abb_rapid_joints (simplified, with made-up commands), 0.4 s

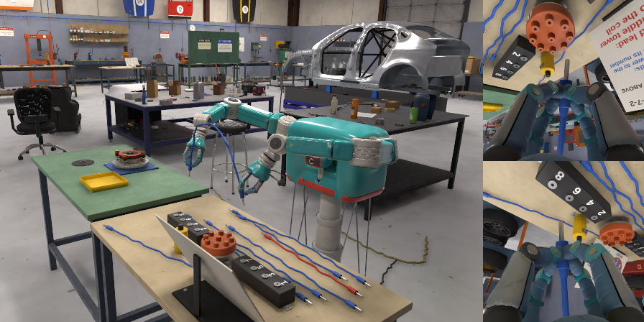R joints 84 85 -80 101 102 -50 -55, 544 -350 273, 47 30 -83, -4 95 32, 7, tips 0 -5 119, 6 0 119, 0 15 121, -17 0 121. L joints 94 47 -78 92 85 -59 -21, 571 77 284, 43 -33 -84, 9 94 -32, 6, tips 0 5 120, 5 0 120, 0 -14 121, -18 0 122. Torso joints 488. Base. Camera 1433 1184 803, -58 -76 -28, -80 60 2
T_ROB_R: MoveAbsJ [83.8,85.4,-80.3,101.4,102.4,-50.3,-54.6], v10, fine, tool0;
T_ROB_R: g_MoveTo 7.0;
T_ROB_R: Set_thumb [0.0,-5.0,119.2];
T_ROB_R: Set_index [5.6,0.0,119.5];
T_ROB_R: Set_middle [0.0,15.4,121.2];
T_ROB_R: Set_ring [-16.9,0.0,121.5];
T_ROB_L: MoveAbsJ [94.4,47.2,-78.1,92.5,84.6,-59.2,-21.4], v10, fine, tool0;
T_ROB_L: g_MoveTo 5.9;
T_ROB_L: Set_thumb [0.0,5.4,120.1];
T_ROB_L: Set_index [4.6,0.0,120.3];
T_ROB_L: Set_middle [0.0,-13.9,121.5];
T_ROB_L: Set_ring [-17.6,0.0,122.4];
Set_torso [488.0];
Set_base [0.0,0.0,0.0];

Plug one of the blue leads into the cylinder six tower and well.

T_ROB_R: MoveAbsJ [76.5,73.5,-84.6,104.4,63.6,-37.9,-3.7], v300, fine, tool0;
T_ROB_R: g_MoveTo 0.1;
T_ROB_R: Set_thumb [0.0,12.0,105.1];
T_ROB_R: Set_index [-21.6,0.0,94.3];
T_ROB_R: Set_middle [-2.0,-15.9,96.9];
T_ROB_R: Set_ring [16.2,0.0,95.3];
T_ROB_L: MoveAbsJ [90.2,30.3,-83.9,78.7,61.6,-52.3,8.4], v300, fine, tool0;
T_ROB_L: g_MoveTo 0.0;
T_ROB_L: Set_thumb [0.0,-12.6,106.1];
T_ROB_L: Set_index [-23.5,0.0,95.3];
T_ROB_L: Set_middle [-1.0,16.2,99.4];
T_ROB_L: Set_ring [16.5,1.0,96.4];
